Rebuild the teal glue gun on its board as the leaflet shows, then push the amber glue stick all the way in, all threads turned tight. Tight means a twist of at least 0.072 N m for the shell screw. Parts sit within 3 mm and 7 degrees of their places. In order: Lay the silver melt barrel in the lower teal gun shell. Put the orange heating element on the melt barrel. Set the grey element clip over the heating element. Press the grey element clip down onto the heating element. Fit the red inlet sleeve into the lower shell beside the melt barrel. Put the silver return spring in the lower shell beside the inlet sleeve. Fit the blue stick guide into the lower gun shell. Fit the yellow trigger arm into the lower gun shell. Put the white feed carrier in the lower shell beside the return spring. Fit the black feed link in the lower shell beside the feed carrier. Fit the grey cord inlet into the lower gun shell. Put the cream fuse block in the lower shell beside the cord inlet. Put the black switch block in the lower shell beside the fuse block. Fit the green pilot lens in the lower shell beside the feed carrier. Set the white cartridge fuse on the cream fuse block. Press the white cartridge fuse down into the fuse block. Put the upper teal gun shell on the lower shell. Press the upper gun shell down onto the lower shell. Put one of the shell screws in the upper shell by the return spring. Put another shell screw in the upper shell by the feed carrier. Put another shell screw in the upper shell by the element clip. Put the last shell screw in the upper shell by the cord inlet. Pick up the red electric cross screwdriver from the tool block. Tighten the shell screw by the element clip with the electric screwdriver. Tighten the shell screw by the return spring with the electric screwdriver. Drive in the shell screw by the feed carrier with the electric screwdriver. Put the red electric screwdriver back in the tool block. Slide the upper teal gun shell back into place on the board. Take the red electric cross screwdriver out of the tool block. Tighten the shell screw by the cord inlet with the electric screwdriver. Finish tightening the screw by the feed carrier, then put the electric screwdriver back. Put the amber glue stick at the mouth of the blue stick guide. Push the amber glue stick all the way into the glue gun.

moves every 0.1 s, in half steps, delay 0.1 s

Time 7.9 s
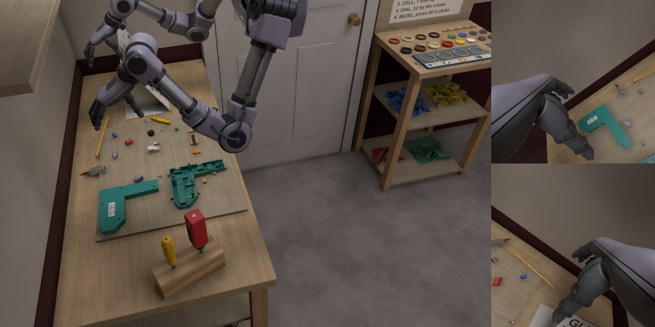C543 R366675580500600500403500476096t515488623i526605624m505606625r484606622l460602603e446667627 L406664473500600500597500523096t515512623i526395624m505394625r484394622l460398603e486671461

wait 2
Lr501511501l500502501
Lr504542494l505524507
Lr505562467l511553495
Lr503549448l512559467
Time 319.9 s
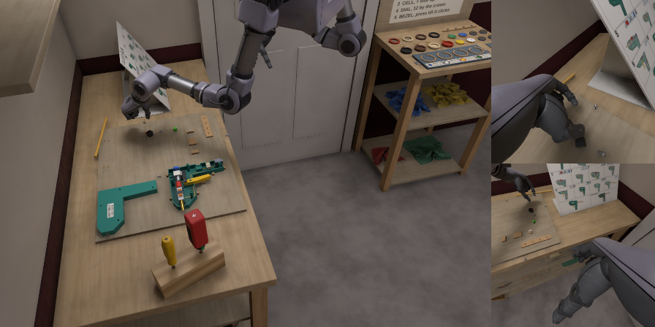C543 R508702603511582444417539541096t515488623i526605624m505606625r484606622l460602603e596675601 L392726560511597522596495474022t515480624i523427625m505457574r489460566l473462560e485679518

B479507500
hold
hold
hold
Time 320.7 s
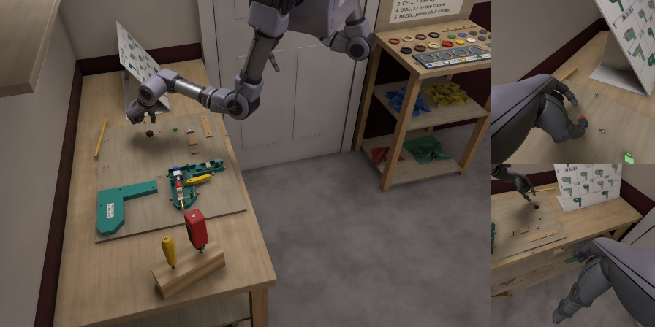C543 R513702597510582444417538541096t515488623i526605624m505606625r484606622l460602603e603675594 L397726555511597522596495474022t515480624i523427625m505457574r489460566l473462560e492679510

L501554498
L501542498
L500514500
hold
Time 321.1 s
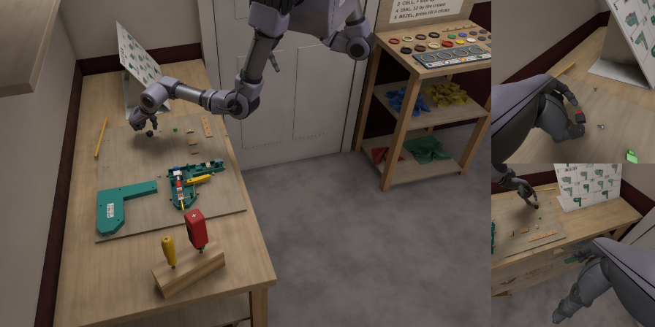C543 R513702597511582444417538541096t515488623i526605624m505606625r484606622l460602603e603675594 L397734554511597522596495474022t515480624i523427625m505457574r489460566l473462560e492679511

hold
L493506501500502500500
L486514502
L488526503
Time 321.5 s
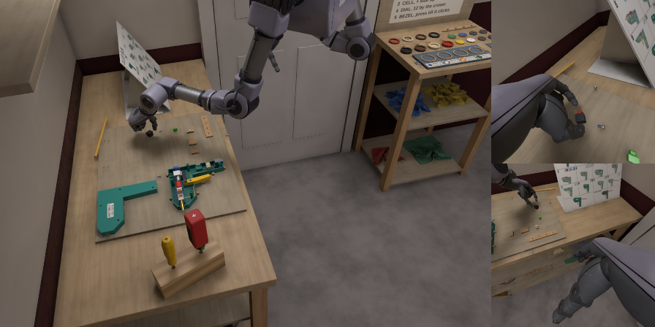C543 R513702597511582444417538541096t515488623i526605624m505606625r484606622l460602603e603675593 L396735554511597522596495473022t515480624i523427625m505457574r489460566l473462560e491679511

L497536501
L502530501
L502518501
hold
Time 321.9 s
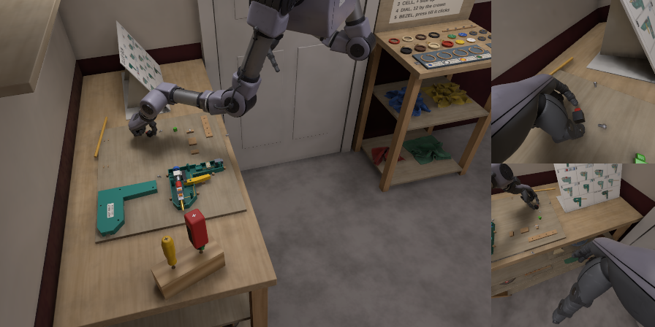C543 R513702597511582444417538541096t515488623i526605624m505606625r484606622l460602603e603675593 L396741555512597522596495473022t515480624i523427625m505457574r489460566l473462560e489678513

L500502500
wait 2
Lt500498500i500501500
Lt500495500i500504500
Lt500495500
Lt500496500i500504500
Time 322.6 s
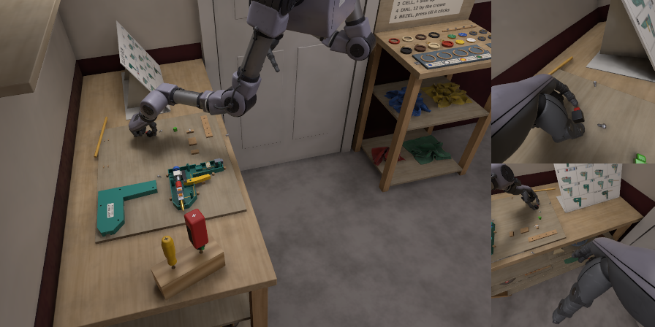C543 R513702597511582444417538541096t515488623i526605624m505606625r484606622l460602603e603675593 L396742555511597522596495473020t515478624i523429625m505457574r489460566l473462560e489678513

Lt500496500i500504500
Li500504500
Lt500496500i500504500
Lt500501500i500499500
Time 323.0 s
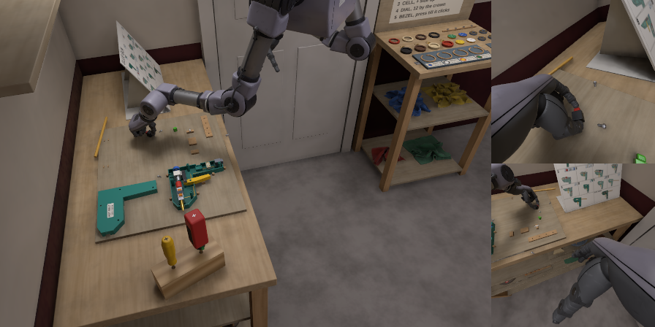C543 R513702597511582444417538541096t515488623i526605624m505606625r484606622l460602603e603675594 L396742555511597522596495473012t515473624i522434625m505457574r489460566l473462560e489678513

Lt501493498i500506498m500500499r500500499l500500499
Lt501485496i499514496m500500497r500500497l500500497
Lt502481494i499518494
Lm500500497r500500497l500500497
Lt503481494i498518493m500500497r500500497l500500498
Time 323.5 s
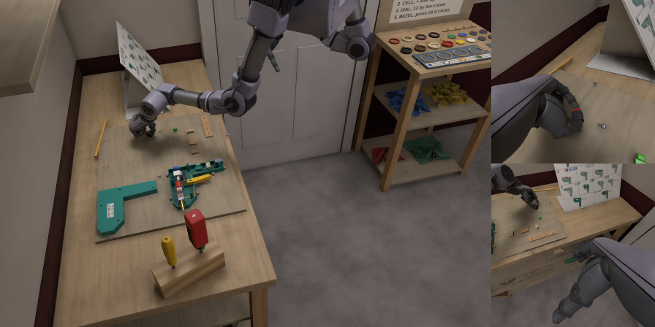C543 R513702597511582444417538541096t515488623i526605624m505606625r484606622l460602603e603675594 L396742555511597522596495473009t514470624i522436625m505457571r489460563l473462557e489678513

Lt504482495m500500497l500500498
Lm500500497r500500497l500500498
L500498500
L500492500m500500497r500499497l500499498
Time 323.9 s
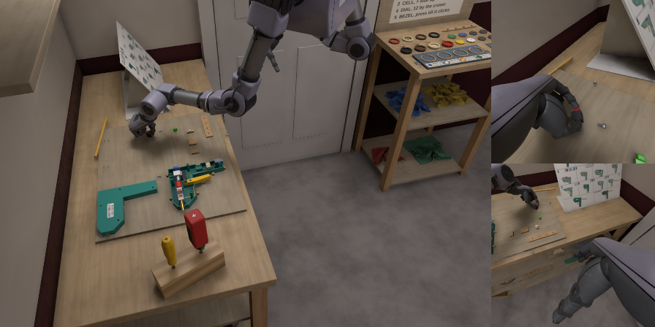C543 R513702597511582444417538541096t515488623i526605624m505606625r484606622l460602603e603675593 L396742555511597522596495473009t513470624i522436625m505457568r489460560l473462554e489678513

L500484500
L500476500m500500497l500499498
L500472500m500499498r500499499
L500480500
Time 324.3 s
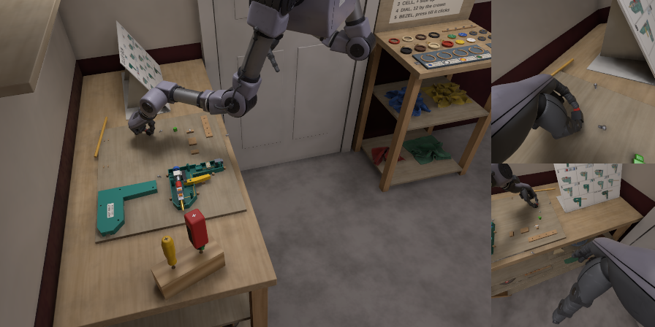C543 R513702597511582444417538541096t515488623i526605624m505606625r484606622l460602603e603675594 L396739555511597522596495473009t513470624i522436625m505456564r488459557l473461552e490678512

Lt505481494m500499499r500499499l500499499
hold
hold
L519486478504510500500
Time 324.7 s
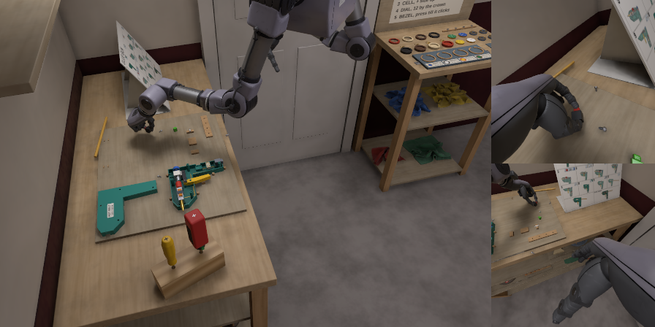C543 R513702597511582444417538541096t515488623i526605624m505606625r484606622l460602603e603675594 L396736555511597522596495473010t514470624i522436625m505455563r488458556l472460551e490678512

L543474454507520499500
L568476428511528500500
L583482419515536500500
L589488415516538499500
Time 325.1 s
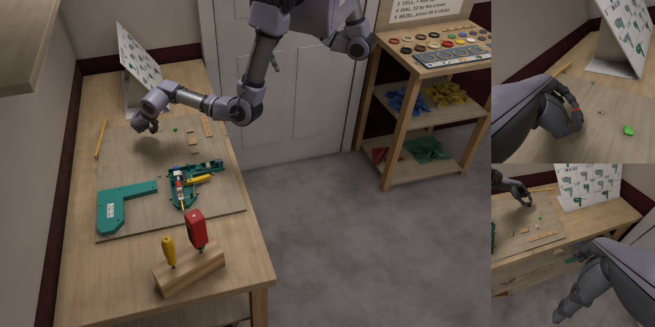C543 R513702597511582444417538541096t515488623i526605624m505606625r484606622l460602603e603675594 L404732546514596525592497461010t514470624i522436625m505455563r488458556l472460551e496679497

L589492415517538497500
L586496416517536497500
L580498420517534497500
L573502426514532498500
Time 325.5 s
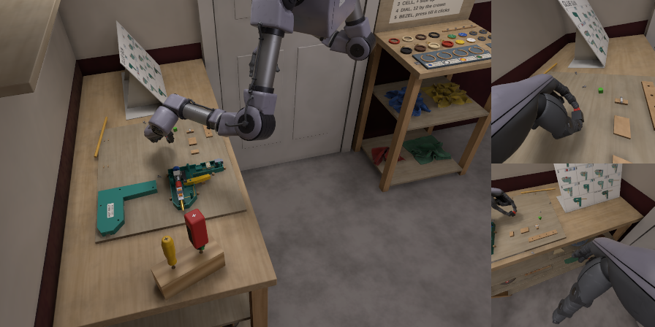C543 R513702597511582444417539541096t515488623i526605624m505606625r484606622l460602603e603675594 L423730529522593531578502438010t514470624i522436625m505455563r488458556l472460551e502667465

L569504430514532498500
L567508434514530498500
L565512435512528497500
L560520440512526499500
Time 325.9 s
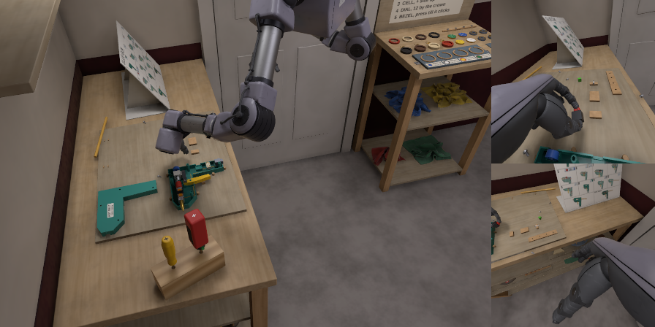C543 R513702597510582444417538541096t515488623i526605624m505606625r484606622l460602603e603675594 L438731514530589534562508422010t514470624i522436625m505455563r488458556l472460551e500650447

L548524452510522498500
L528518471505512498500
L509506491503504499500
L501500498
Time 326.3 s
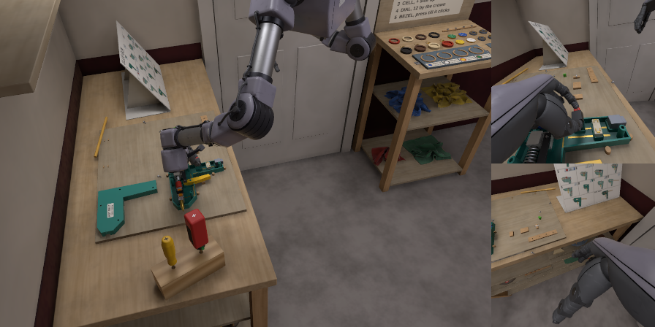C543 R513702597511582444417538541096t515488623i526605624m505606625r484606622l460602603e603675594 L449735504536587535550513414010t514470624i522436625m505455563r488458556l472460551e499646444

L500500500
L500502500
L500508500
L501514498498502499500
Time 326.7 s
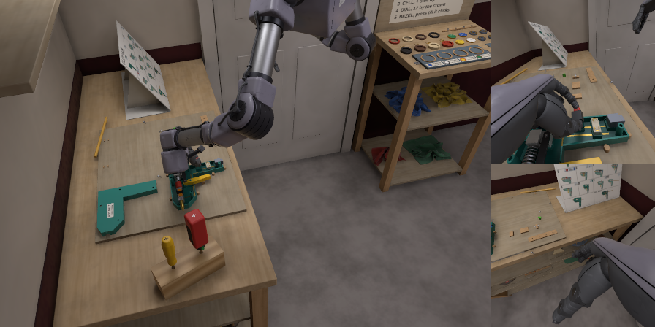C543 R513702597511582444417538541096t515488623i526605624m505606625r484606622l460602603e603675593 L449735504536586535550514414010t514470624i522436625m505455563r488458556l472460551e499646444

L501514498
L498510499
L497506497
L496502494t505481494r500499500l500499500
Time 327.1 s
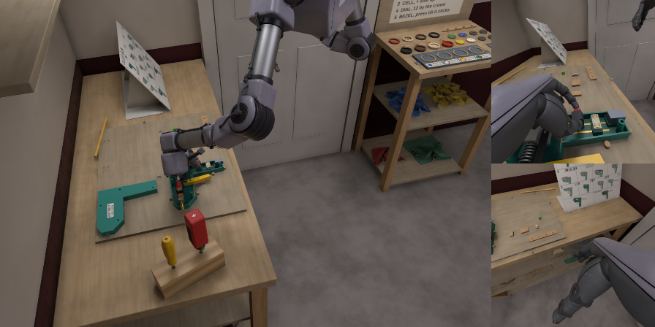C543 R513702597511582444417538541096t515488623i526605624m505606625r484606622l460602603e603675593 L449738504537586534549513414010t514470624i522436625m505455563r488458556l472460551e500649446

L498500495498498504500
L501500498494498508500
L506502501484500515500
L506502505477500521500
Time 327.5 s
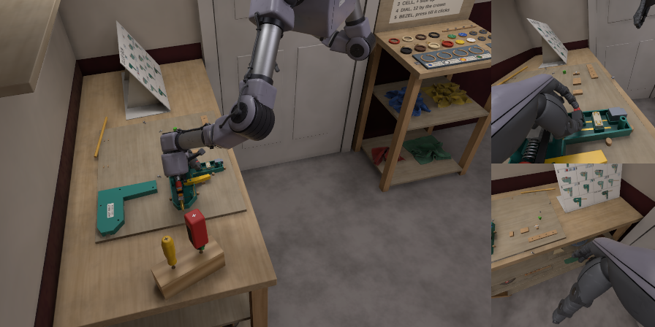C543 R513702597511582444417538541096t515488623i526605624m505606625r484606622l460602603e603675594 L448738503534588532549513414010t515470624i522436625m505455563r488457556l472459551e500648445

L507502508475500517500
L505502509475500511500
L502502510480498504500
L501502507487498501500
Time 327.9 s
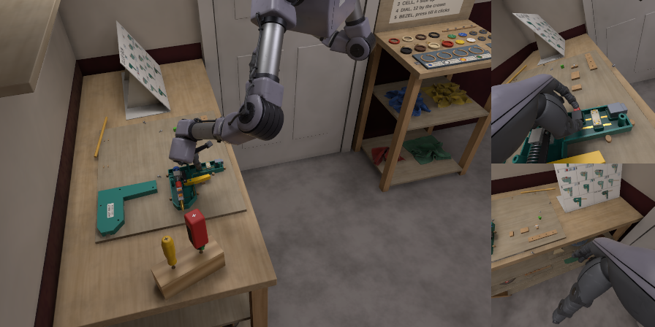C543 R513702597511582444417538541096t515488623i526605624m505606625r484606622l460602603e603675594 L449739504524596516548503412010t515470624i522436625m505455563r488457556l472459551e506647443

L500502504494500499500
hold
hold
Lt504485496i499514496
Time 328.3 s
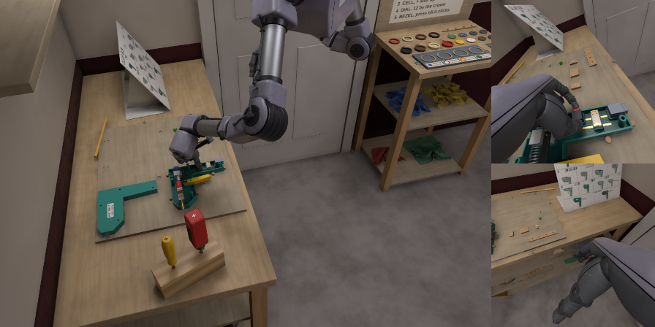C543 R513702597511582444417538541096t515488623i526605624m505606625r484606622l460602603e603675593 L449739504524597510549497413010t515470624i522436625m505455563r488457556l472459551e508649444

Lt501495499i499505499
Lt500501500i500499500
hold
hold
Lt500501500i500499500
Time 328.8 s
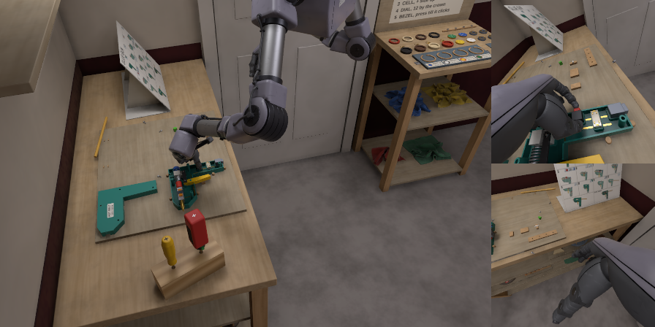C543 R513702597511582444417538541096t515488623i526605624m505606625r484606622l460602603e603675593 L449739504524597510549497413013t515472624i522434625m505455563r488457556l472459551e508649444

Lt500503500i500497500
Li500497500
Lt500503500m500500501
Lm500501505r500502504l500502504
Lm500502507r500501505l500501504
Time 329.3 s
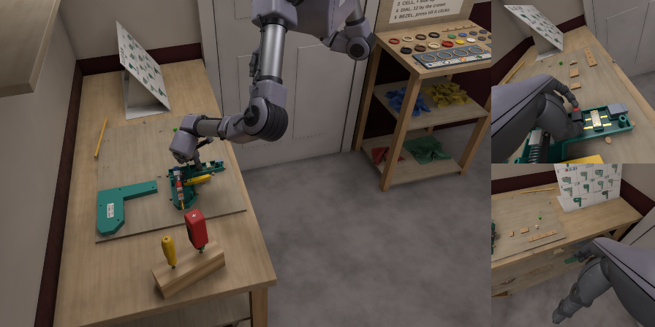C543 R513702597511582444417538541096t515488623i526605624m505606625r484606622l460602603e603675594 L449739504524597510549497413017t514475624i522431625m505455563r488457556l472459551e508649444

Lt501501500m500501507r500501505l500501504
L500498500m500500506r500501505l500501504
L498490499i500499500r500501504l500501504
L498480499r500501504l500501503
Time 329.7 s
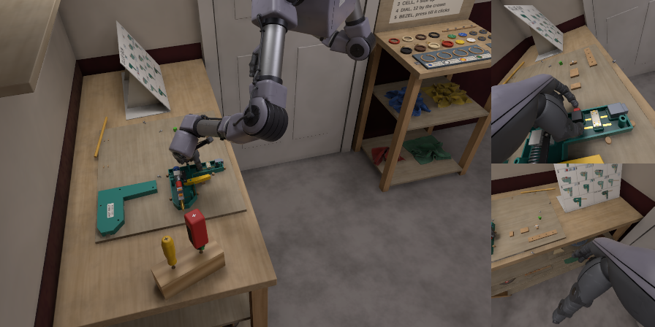C543 R513702597511582444417538541096t515488623i526605624m505606625r484606622l460602603e603675594 L449739504524597510549497413018t515477624i522431625m505457571r488459562l473461556e508649444

L501468498m500500501l500501502
L502462501m500500501
L500474500
hold
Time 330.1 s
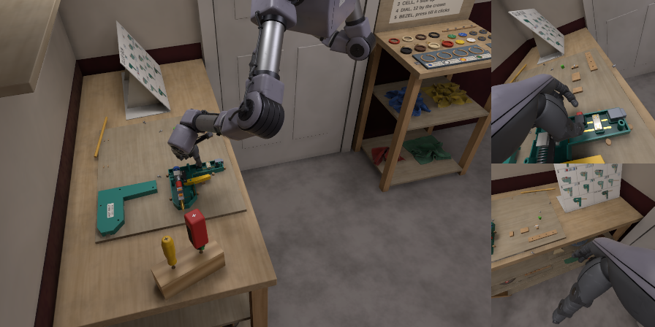C543 R513702597511582444417538541096t515488623i526605624m505606625r484606622l460602603e603675594 L449733504524597510549497413018t515477624i523430625m505457574r489460566l473463559e504641440

hold
hold
L487486525499514502500t500499500
L473474554500530504500t500497500i500504500
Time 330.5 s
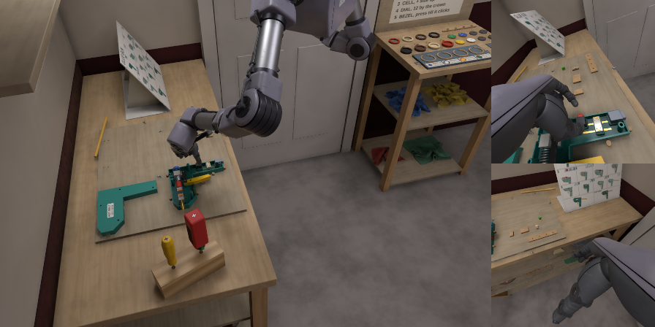C543 R513702597511582444417538541096t515488623i526605624m505606625r484606622l460602603e603675594 L449732504524597510549497413018t515477624i523430625m505457574r489460566l473463559e503640439

L461476577500540504500t500495499
L456486588499548506500t499500500i500499500
L449494598499552506500t500500501i500501500
L447498603499556506500t500495499i499506498m500500499r500500499l500500499
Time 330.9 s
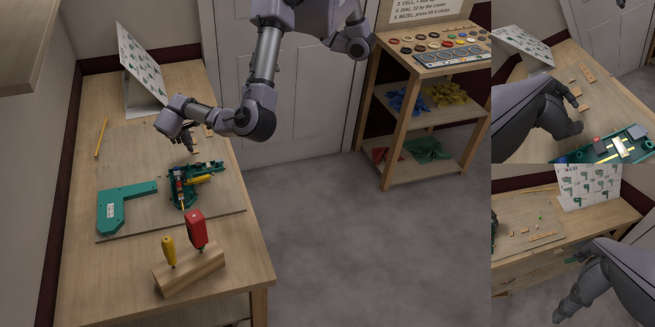C543 R513702597511582444417538541096t515488623i526605624m505606625r484606622l460602603e603675593 L442728518522597504523499403014t515473624i522433625m505457574r489460566l473463559e500657453

L446502605499558508500t500499500i500500501m500500501r500501500l500499500
L446504609500560509500t500497499i500501500m500500501l500499500
L446510609499560506500t500502501i500498501r500500501l500500501
L448516606499558508500
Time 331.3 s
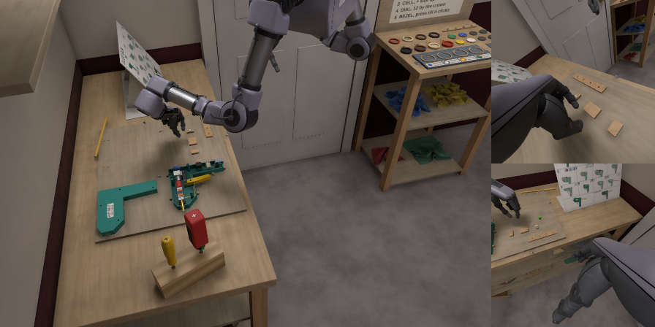C543 R513702597511582444417538541096t515488623i526605624m505606625r484606622l460602603e603675593 L430728541516599496480499402011t515472624i522434625m505457575r489460566l473462559e488675490

L457522586499548506500
L469528563499536506500t500501500
L483520532498520504500
L496508509
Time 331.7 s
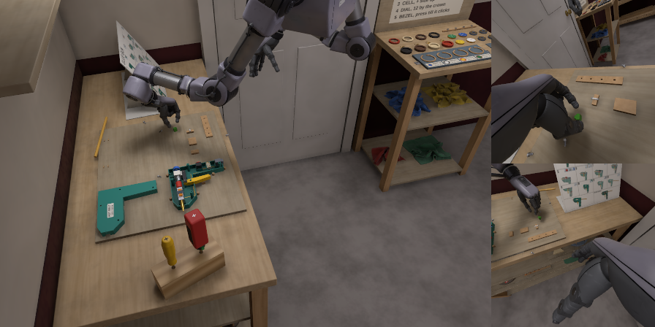C543 R513702597510582444417538541096t515488623i526605624m505606625r484606622l460602603e603675593 L420733559510599491447498415013t515473625i522433626m505457575r489460566l473462560e474671521

hold
hold
L504506506
L508514510
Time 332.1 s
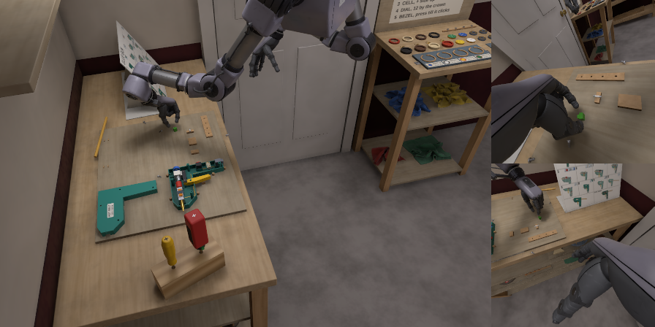C543 R513702597511582444417538541096t515488623i526605624m505606625r484606622l460602603e603675593 L420734561509599490445497417014t515474624i522433626m505457575r489460566l473462560e473670524

L507528508
L504538502500502500500
L500530500
L497516501
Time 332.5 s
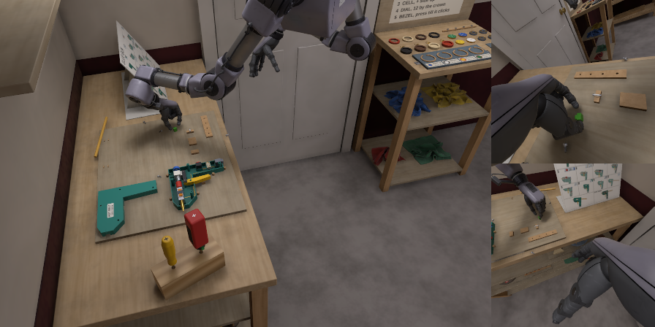C543 R513702597511582444417538541096t515488623i526605624m505606625r484606622l460602603e603675593 L421739562509599490444497417014t515474624i522433626m505457575r489460566l473462560e473669526

hold
hold
hold
hold
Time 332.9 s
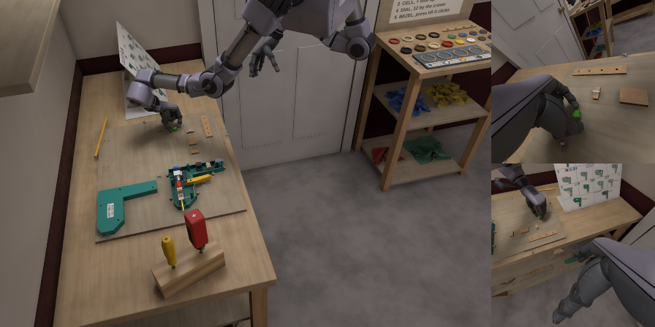C543 R513702597511582444417538541096t515488623i526605624m505606625r484606622l460602603e603675593 L420741562509599490444497417014t515474624i522433626m505457575r489460566l473462560e472669527

Lt500496500i500504500
Lt500495500i499505500
Lt500495500i499505500
Lt500495500i499505500
Lt500496500i499506500
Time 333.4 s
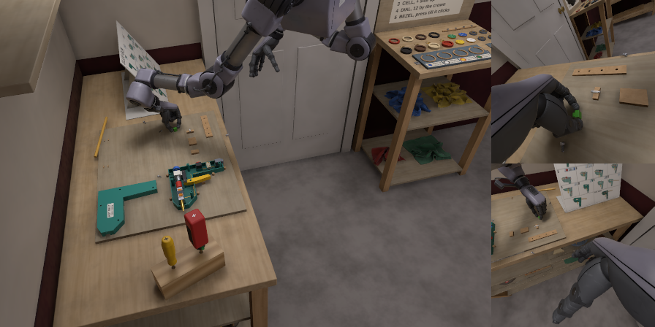C543 R513702597511582444417538541096t515488623i526605624m505606625r484606622l460602603e603675593 L420741562509599490444497417007t515469624i522438626m505457575r489460566l473462560e472669527

Lt500495500i499506500
Lt501497499i500504499m500500499
Lt501489496i499511495m500500497r500500497l500500498
Lt502482493i498517492
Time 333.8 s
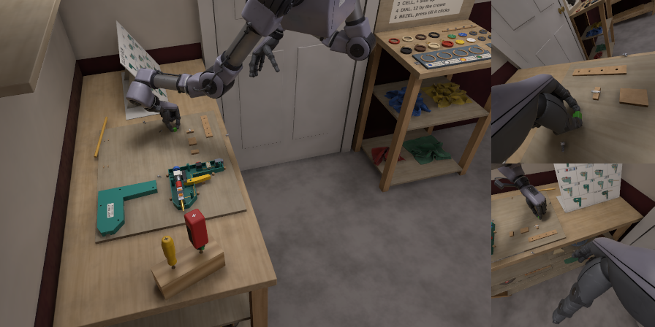C543 R513702597511582444417538541096t515488623i526605624m505606625r484606622l460602603e603675594 L420741562509599490444497417003t515467625i521442627m505457575r489460566l473462560e472669526

Lt502480492i498519491m500500497r500500497l500500497
Lt504480493m500500497r500500497
Lm500500497r500500497l500500498
Lm500500497r500500497l500500498
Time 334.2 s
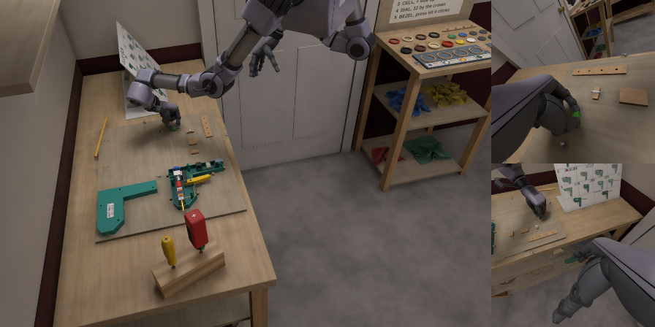C543 R513702597511582444417538541096t515488623i526605624m505606625r484606622l460602603e603675594 L420741562509599490444497417000t512465624i521443625m505456571r489460563l473462557e472669526

Lm500500497r500500497l500500498
hold
L500496500t506481493m500500497r500499497l500499498
L502488501
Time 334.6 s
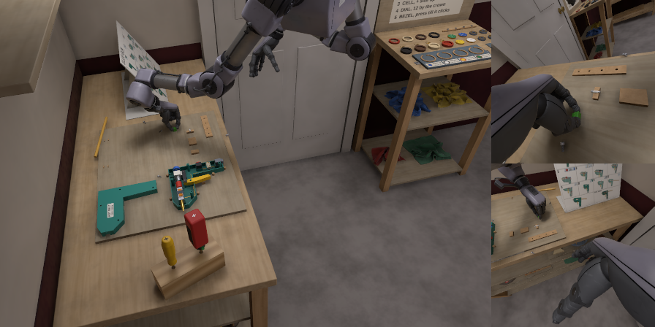C543 R513702597511582444417538541096t515488623i526605624m505606625r484606622l460602603e603675593 L420741562509599490444497417000t513465624i521443625m505456567r489460559l473462555e472669526

L500480500m500500497l500499498
L500472500m500499498r500499499l500499498
L500476500
hold
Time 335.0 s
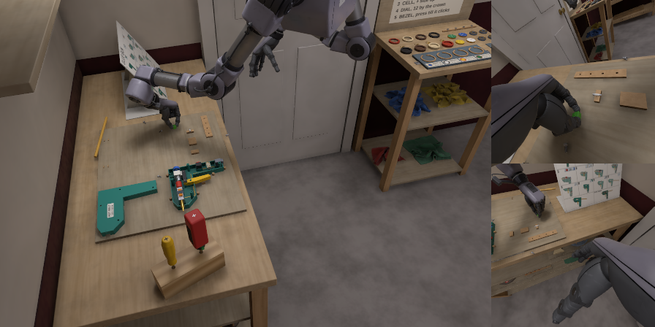C543 R513702597511582444417538541096t515488623i526605624m505606625r484606622l460602603e603675594 L420737562509599490444497417000t513465624i521443625m505456563r488459556l473461552e473670525

L500498500
hold
hold
hold
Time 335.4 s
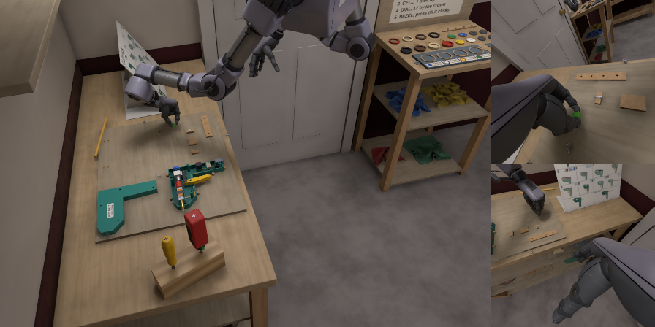C543 R513702597511582444417538541096t515488623i526605624m505606625r484606622l460602603e603675594 L420736562509599490444497417001t513465624i521443625m505455563r488458556l472461551e473670525

L501486468497484501500
L504472434494466504500
L511474399489450504500
L512482387489442504500
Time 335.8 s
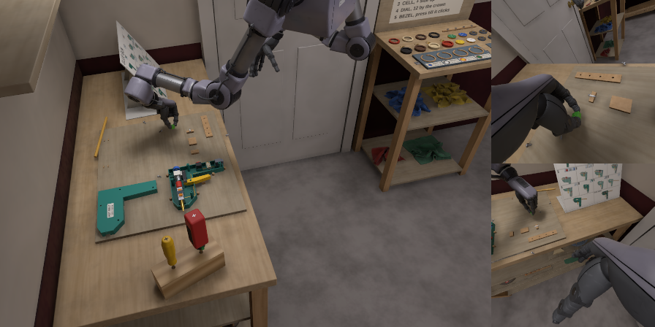C543 R513702597511582444417539541096t515488623i526605624m505606625r484606622l460602603e603675594 L421732553509599488458493409001t513465624i521443625m505455563r488458556l472461551e477673517

L510486377489438504500
L509492379489438504500
L510496377488436503500t507481493i499519491r500499500l500499499
L511502375488438503500
